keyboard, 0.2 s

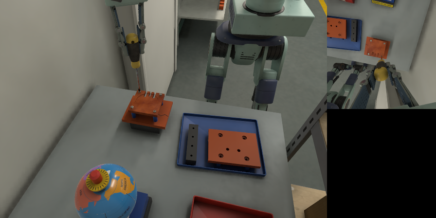R -94 323 518, -1 100 -1, -97 -1 -22, 31. Base. Camera 589, -2 75 66, 100 3 0

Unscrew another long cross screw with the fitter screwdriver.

> a1 q23 x9
